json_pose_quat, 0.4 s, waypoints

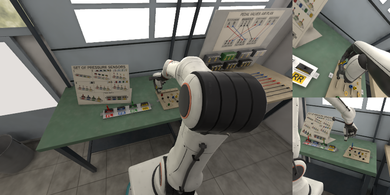R 603 -139 957, 2 -1 -100, 100 -6 2, 0, tips 24 53 154, 26 79 156, 10 64 89, -15 60 79, -31 60 72. Base. Camera 19 132 1492, 68 -21 -70, -30 -95 0
{"arm": {"position": [0.603, -0.139, 0.957], "rotation": [0.007, 0.729, 0.685, 0.003], "gripper": 0.000, "thumb": [0.024, 0.053, 0.154], "index": [0.026, 0.079, 0.156], "middle": [0.010, 0.064, 0.089], "ring": [-0.015, 0.060, 0.079], "little": [-0.031, 0.060, 0.072]}, "base": [0.000, 0.000, 0.000]}

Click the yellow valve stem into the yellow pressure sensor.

{"arm": {"position": [0.564, -0.055, 0.941], "rotation": [0.002, 0.729, 0.685, 0.003], "thumb": [0.025, 0.060, 0.151], "index": [0.027, 0.072, 0.153], "ring": [-0.015, 0.061, 0.079]}}
